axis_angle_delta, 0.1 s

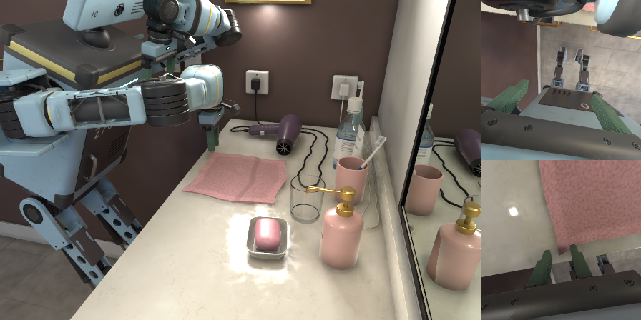R 377 123 34, 0 0 -100, 1 -100 0, 33. L 237 68 245, -18 7 -98, -11 -99 -5, 110. Camera 732 -858 522, -23 86 -46, 97 26 -1

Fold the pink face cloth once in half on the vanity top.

right position: 0.0 0.0 -1.5; rotation: 0.34 -0.94 -0.10 0.1
